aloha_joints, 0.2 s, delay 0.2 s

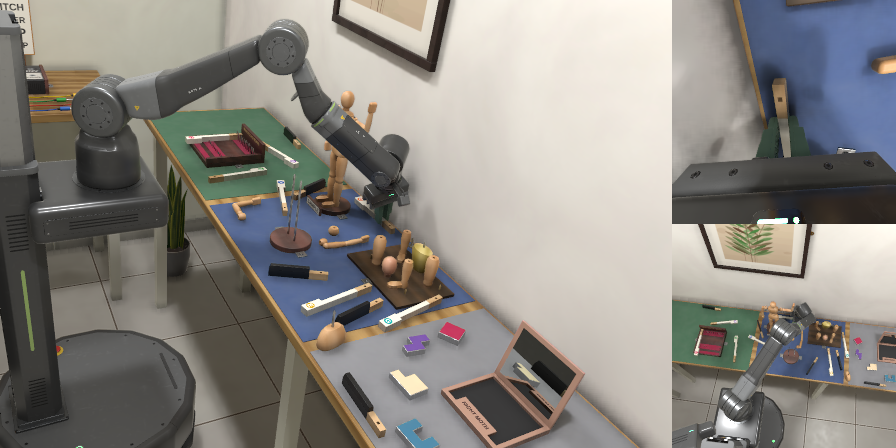R joints 32 71 55 -157 -52 43, 708 -252 25, 22 23 -95, -97 2 -22, 12. Torso joints 520. Base. Camera -211 -1418 799, 48 73 -48, 86 -49 13
[0.559, 1.232, 0.967, -2.733, -0.915, 0.758, 0.11, 0.520, 0.000, 0.000, 0.000]

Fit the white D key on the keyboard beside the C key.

[0.573, 1.198, 0.978, -2.733, -0.938, 0.742, 0.00, 0.520, 0.000, 0.000, 0.000]
